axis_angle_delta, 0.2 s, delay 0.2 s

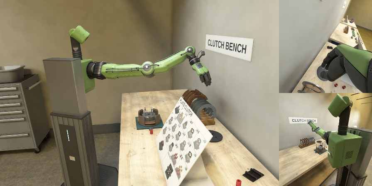R 144 -875 290, 15 -27 -95, -87 -48 0, 13, tips 15 33 124, 23 61 126, 7 61 126, -10 40 66. Base. Camera -1122 -935 646, 88 36 -32, 36 -93 -5

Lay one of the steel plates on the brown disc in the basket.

position: 0.0 0.0 -4.7; rotation: 0.22 0.59 0.78 0.1; gripper: 1.3; thumb: 0.0 0.0 0.0; ring: 0.0 0.0 0.0
base: 0.0 0.0 0.0
